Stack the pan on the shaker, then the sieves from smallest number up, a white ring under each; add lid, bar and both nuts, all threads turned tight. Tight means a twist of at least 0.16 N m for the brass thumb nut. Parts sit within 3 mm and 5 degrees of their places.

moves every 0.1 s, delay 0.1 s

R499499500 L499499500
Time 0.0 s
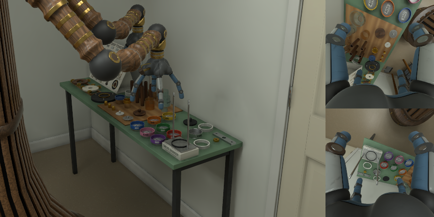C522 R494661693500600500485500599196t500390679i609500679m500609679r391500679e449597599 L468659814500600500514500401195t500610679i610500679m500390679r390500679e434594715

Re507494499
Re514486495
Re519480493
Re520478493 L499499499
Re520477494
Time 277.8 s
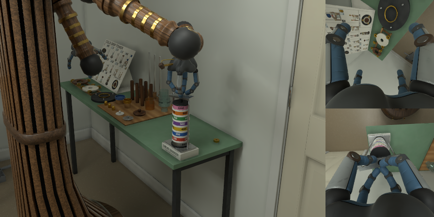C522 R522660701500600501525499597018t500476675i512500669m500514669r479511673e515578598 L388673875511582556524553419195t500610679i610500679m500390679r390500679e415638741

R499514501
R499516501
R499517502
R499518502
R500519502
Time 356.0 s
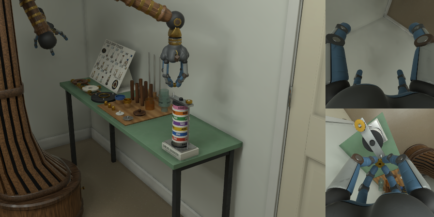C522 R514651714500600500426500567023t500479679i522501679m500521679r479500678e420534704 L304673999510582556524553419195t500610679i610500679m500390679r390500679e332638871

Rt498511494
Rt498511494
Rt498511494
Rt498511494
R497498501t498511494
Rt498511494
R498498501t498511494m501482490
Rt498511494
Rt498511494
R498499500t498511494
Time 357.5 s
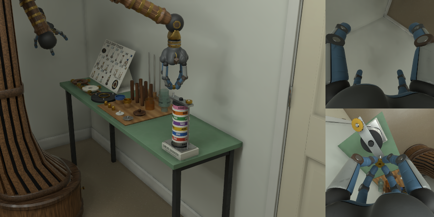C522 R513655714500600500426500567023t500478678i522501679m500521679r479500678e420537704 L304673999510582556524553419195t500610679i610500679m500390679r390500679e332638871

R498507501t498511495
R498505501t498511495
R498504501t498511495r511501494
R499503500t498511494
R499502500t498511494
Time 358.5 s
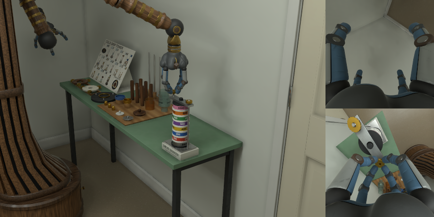C522 R513659714500600500426500567023t500478679i522501679m500521679r479500678e420540704 L304673999510582556524553419195t500610679i610500679m500390679r390500679e332638871

Rt498511494
Rt498511494
Rt498511494
R498499500t498512494i484500492m501480489r513501494
R498501500t498513493i481500490m501478487r514501493
R498502500t498514493r515501493
R498503500t498514492r515501492
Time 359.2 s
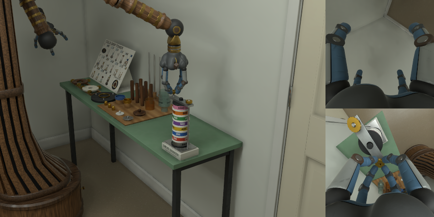C522 R513660714500600500426500567023t500478679i522501679m500521679r479500678e420541704 L304673999510582556524553419195t500610679i610500679m500390679r390500679e332638871

R498504499t498514492
Rt498514493
Rt498513493
R498500500500507500500t498511494i484500492m501480489r513501494e505499504
R498500500500516500500t498513493i482500491m501479488r514501493
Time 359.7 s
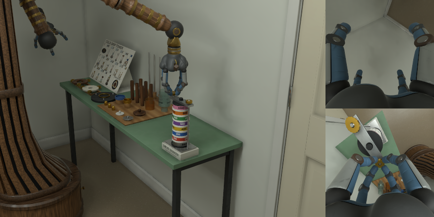C522 R513662714500600500427500568023t500479679i522501679m500521678r479501678e421541705 L304673999510582556524553419195t500610679i610500679m500390679r390500679e332638871

R498500500500528500500t498514493i481500490m501478487r515501492
R498499500500540500500t498514493e505497504
R498499500500546500500t498513493
R498499500500548500500t498513493i482501490e509491508 Le501500499
R498499500500548500500t498513493m500478487
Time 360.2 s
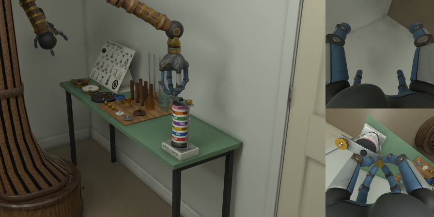C522 R513662714500600500485500599023t500479679i522500679m500521678r479501679e423537706 L305673999510582556524553419195t500610679i610500679m500390679r390500679e332638871

R498499500500548500500t498513493e508495507
R498499500501548500500t498514493e509494508
R498499500501548500500t498514493r516500492
R498499500500549500500t498513493e508497507
R498499500500549500500t498513492
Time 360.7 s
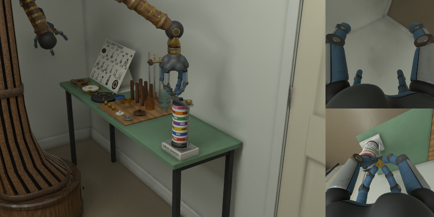C522 R513662714500600500570500571023t500479679i522501679m500521679r479501679e426532709 L304673999510582556524553419195t500610679i610500679m500390679r390500679e332638871

R498499501500549500500t498513493e507494508
R498499501500549500500t498513493
R498499501500549500500t498513493e509494510
R498499500501549500500t498513493
R498499500500548500500t498513493e509494511
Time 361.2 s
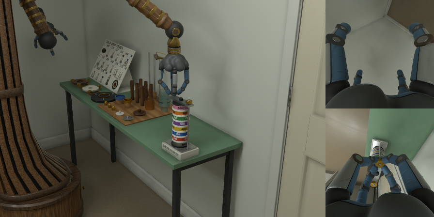C522 R513662714500600500599500485023t500479678i522501679m500521679r479501679e429528713 L304673999510582556524553419195t500610679i610500679m500390679r390500679e332638871

R499499501500548500500t498513493
R499499501500549500500t498513493e509496511
R499499501500549500500t498513493
R499499500500548500500t498513493
R499499500500547500500t498513493e503501504
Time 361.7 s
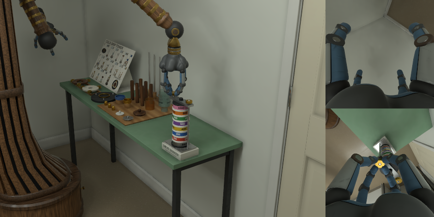C522 R513662714500600500547500412023t500479679i522501679m500521678r479500679e433523718 L304673999510582556524553419195t500610679i610500679m500390679r390500679e332638871

R499499500500546499500t498513493e501503500
R499499500500546499500t498513493e500504499
R499499500500547500500t498513493e500504500
R499499500500547500500t498513493e501503501
R499499500500547500500t499509496i488501494m500485492r510500495e501503501
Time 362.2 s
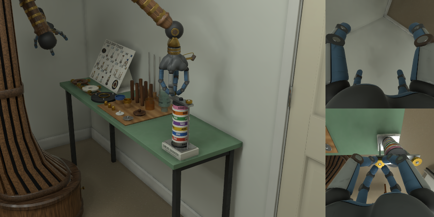C522 R513662714500600500460500408023t500478679i522501678m500521678r479500679e433524718 L304673999510582556524553419195t500610679i610500679m500390679r390500679e332638871

R499499500500546500500t500502499i497500499m500496498r503500499e502503502
R499499500500544500500t500499500i501500500m500501500r499500500e501503501
R499499500499529500500t500499500i501500500m500501500r499500500
Rt500498499i502500499m500501499r499500499
Rt500498499i503500499m500502499r498500499
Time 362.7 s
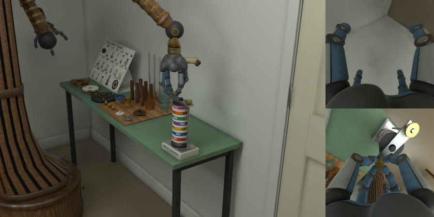C522 R513662714499600500410500456027t500476679i524500679m500523679r477501679e433523718 L304673999510582556524553419195t500610679i610500679m500390679r390500679e332638871

R498499500500500499500t500496500i505500500m500505500r495499499
R498498500i503500501r495499500
Ri502500501
R498499501500499500500t500499500r499500500
R498500501500493500500e497511494
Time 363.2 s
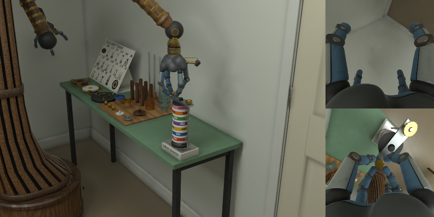C522 R513662714500600500410500456036t500472679i528500679m500528679r471500679e433523718 L304673999510582556524553419195t500610679i610500679m500390679r390500679e332638871

R498501501500484500500e493517488
R498501501500470500500e486526480
R499499500500456500500e479539473
R498499499500450500500e476546473 Le502499499
R498499499500450500500e477549479
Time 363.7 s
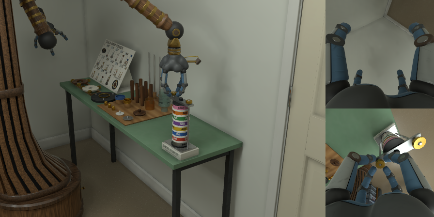C522 R513662714499600500446500416037t500472679i528500679m500528679r472500678e423538706 L304673999510582556524553419195t500610679i610500679m500390679r390500679e332638872

R498499500500451500500e481545486
R499499501500453499500
R499499501500454499500
R499499501500454500500e501505502
R498499501500454500500
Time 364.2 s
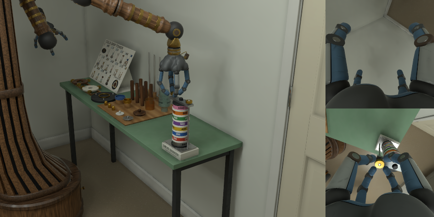C522 R513662714500600500534500406037t500472679i528500679m500528679r472500678e417550702 L304673999510582556524553419195t500610679i610500679m500390679r390500679e332638872

R498499500500454500500e502503502
R498499500500454500500
R499498500500454500500e504504503
R498499501500454500500
R499498501500454500500e501503502
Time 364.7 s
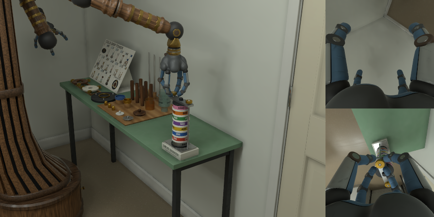C522 R513662714500600500595500467037t500472679i528500679m500528679r472500678e417552702 L304673999510582556524553419195t500610679i610500679m500390679r390500679e332638872

R498499500500454500500
R499498500500454500500e503501503
R498499500500454500500
R499498500500454499500e503501502
R498499501500454499500
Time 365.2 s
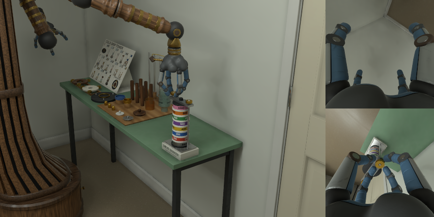C522 R513663714499600501585500553037t500472679i528500679m500528679r472500678e417552702 L304673999510582556524553419195t500610679i610500679m500390679r390500679e332638872

R498498501499454500500
R498499500499454500500e502503502
R499499500500453500500
R499498501500453500500e501503502
R498498500500454500500
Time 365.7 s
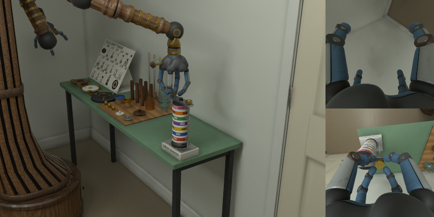C522 R513663714500600500512500599037t500472679i528500679m500528679r472500678e416553702 L304673999510582556524553419195t500610679i610500679m500390679r390500679e332638872

R498499500500454500500e502501502
R498499501500454499500
R499498501500454499500e501502501
R498499500500454500500t500501500i499500500m500499500
R499499501500454500500t500505500i495500500m500495500r504500500e503502503
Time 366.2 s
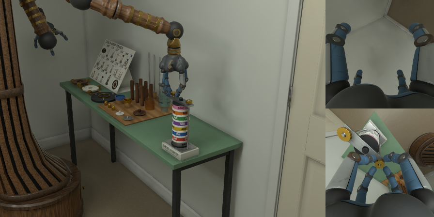C522 R513662714500600500430500572037t500472679i528500679m500528679r472500678e416554702 L304673999510582556524553419195t500610679i610500679m500390679r390500679e332638872

R499499501500454500500
R499498500500465500500t500505500i495500500m500495500r504500500
R498498500500484500500t500505500i494500500m500495500r504500500
R498498500500496499500t500499500i499499500m500499500r504500501
Rt500502499i497499499m501498499r501500500
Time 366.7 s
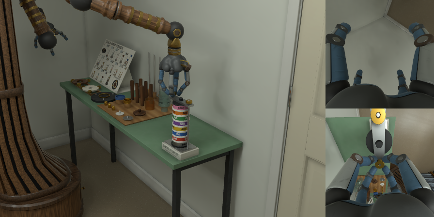C522 R513662714500600500402500521027t500477680i523501680m499524680r476500679e416554701 L305673999510582556524553419195t500610679i610500679m500390679r390500679e332638872

R498499500500504500500t500507496i491499495m501491495r507500496
R499499500500512500500t500512495i485500493m501486493r513500493e504499503
R499499501500524500500t500511495i485500492m500486493r513500493
R498498501500536500500r513499493e503499502
R498498501500544500500t500512494i483500491m499483492r515499492
